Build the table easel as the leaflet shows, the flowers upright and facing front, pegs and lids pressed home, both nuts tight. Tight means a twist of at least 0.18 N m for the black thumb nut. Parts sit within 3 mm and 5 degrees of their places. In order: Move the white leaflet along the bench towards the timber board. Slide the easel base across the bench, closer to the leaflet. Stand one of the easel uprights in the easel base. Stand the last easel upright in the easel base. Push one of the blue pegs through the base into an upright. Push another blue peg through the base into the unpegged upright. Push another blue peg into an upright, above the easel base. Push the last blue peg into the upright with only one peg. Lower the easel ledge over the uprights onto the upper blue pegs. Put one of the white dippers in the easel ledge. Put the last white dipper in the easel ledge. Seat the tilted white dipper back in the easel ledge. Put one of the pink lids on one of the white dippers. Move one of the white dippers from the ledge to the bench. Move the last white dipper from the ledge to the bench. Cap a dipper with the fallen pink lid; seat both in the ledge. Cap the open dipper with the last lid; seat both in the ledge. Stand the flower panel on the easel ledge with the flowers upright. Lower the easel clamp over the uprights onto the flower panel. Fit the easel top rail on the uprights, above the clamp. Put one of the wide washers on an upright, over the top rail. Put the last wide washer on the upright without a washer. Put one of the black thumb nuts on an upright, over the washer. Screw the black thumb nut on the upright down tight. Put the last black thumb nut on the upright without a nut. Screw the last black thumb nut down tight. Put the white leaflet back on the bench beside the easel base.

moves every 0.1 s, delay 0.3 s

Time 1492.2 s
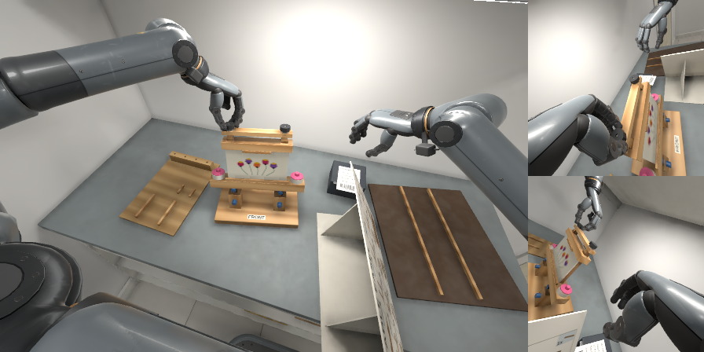C549 R567596357485597521443474578034t517522623i526572625m506573625r485572621e617580247 L479589369499598482421488440017t519470623i525434625m506438624r486458556e397539300 E517549

L500500500499512498500
L499500500499511498500
L499500500500507498500e502498502
hold
hold
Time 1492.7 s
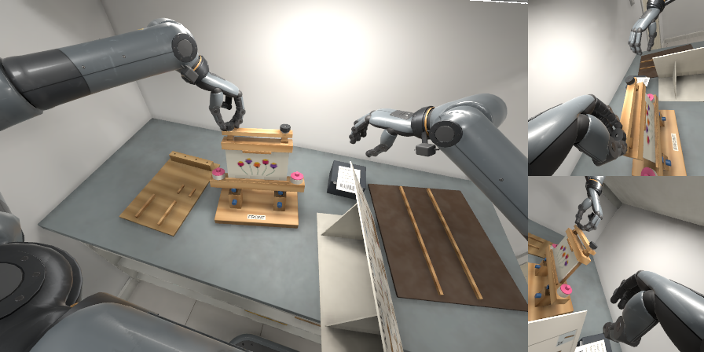C549 R567596357485597521443474578034t517522623i526572625m506573625r485572621e617580247 L479589369498598481415489449017t518470623i525434625m506438624r486458556e399541301 E517549

L500500499500505500500
L500500500500510499500
L500500500500512498500
L499500500500511498500t497474490
L499500500500507498500
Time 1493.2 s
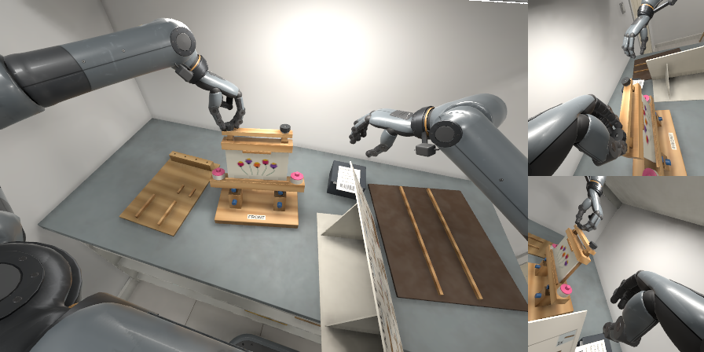C549 R567596357485597521443474578034t517522623i526572625m506573625r485572621e617580247 L479589369498598481411490456017t518470623i525434625m506438624r486458556e399540302 E517549

hold
hold
L500500499499505500500
L500500499499510499500
L500500500500512498500
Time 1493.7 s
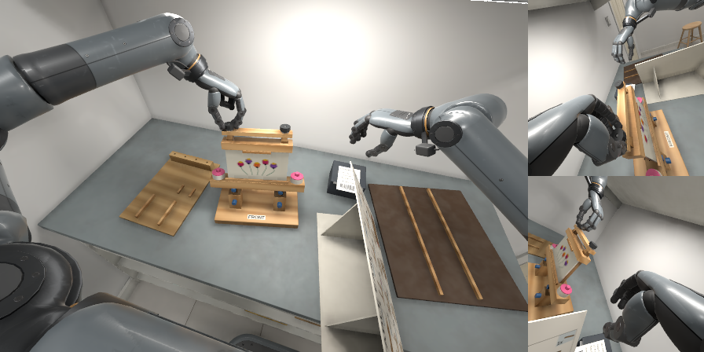C549 R567596357485597521443474578034t517522623i526572625m506573625r485572621e617580247 L479589369499598482405493469017t518469623i525434625m506438624r486458556e401542303 E517549

L500500500500512498500
hold
L500500499500503499500
hold
hold
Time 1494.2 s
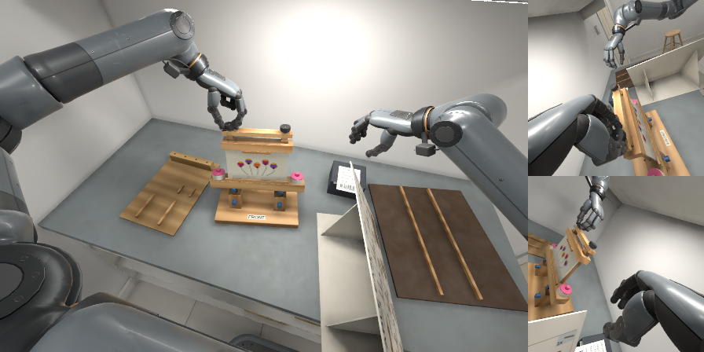C549 R567596357485597521443474578034t517522623i526572625m506573625r485572621e617580247 L479589369499598481401495484017t517469623i525434625m506438624r486458556e403544306 E517549

L500500500500506499500
L500500500500511499500
L499500500500513498500
L499500500500512498500
L500500499500508499500
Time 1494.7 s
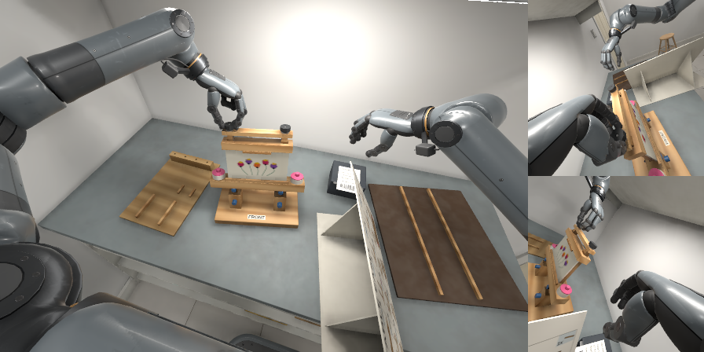C549 R567596357485597521443474578034t517522623i526572625m506573625r485572621e617580247 L479589369499598481401497489017t517469623i525434625m506438624r486458556e404545307 E517549

L500500499i499518494m500510496
Lt498474490
hold
L500500499500499500500
L500500499500488502500
